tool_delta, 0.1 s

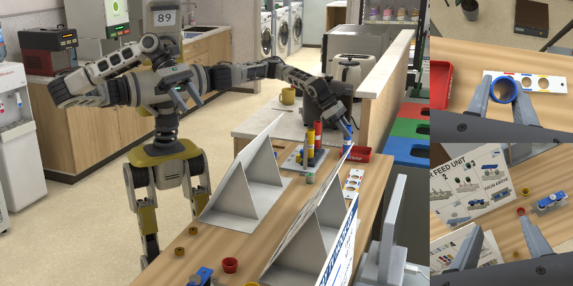R -78 376 1231, 53 72 -45, -65 0 -76, 53. L 486 638 1654, 53 78 -32, -53 1 -85, 28. Base. Camera 804, -1 37 93, 100 4 0

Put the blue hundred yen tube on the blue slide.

R500500500 L470475470500500500472 B500500500
